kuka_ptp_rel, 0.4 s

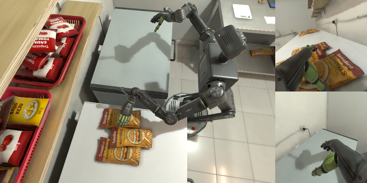R joints 108 55 -68 119 -118 115 -50, 482 -275 350, 59 22 -78, 35 -94 0, 88, tips 15 -5 125, 21 98 125, 4 98 125, -12 99 122, -28 99 105. L joints 58 28 -53 72 -5 -101 116, 652 361 56, 46 27 -85, 0 -95 -30, 96, tips 15 36 106, 21 -130 107, 4 -131 108, -13 -131 105, -30 -124 85. Torso joints 373. Camera 456 716 1177, 7 -46 -89, -99 -14 -1

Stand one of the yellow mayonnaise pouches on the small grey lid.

R: GRIP(88.5)
L: PTP_REL {A1 -0.74, A2 -0.28, A3 -0.05, A4 -0.71, A5 -0.41, A6 0.84, A7 0.67}
